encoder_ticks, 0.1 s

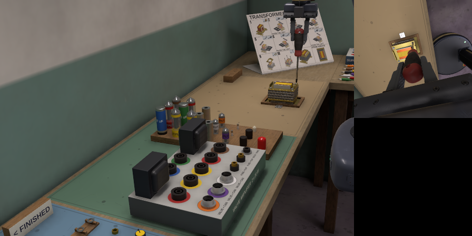R joints 58 46 53 1 82 31, 366 -476 1041, 1 2 -100, -100 -2 -1, 33. Torso joints 516. Base. Camera 98 1006 1329, 44 -82 -37, -89 -45 -7
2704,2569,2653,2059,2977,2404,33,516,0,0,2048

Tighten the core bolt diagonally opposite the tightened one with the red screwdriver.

2699,2573,2645,2051,2987,2092,23,516,0,0,2048
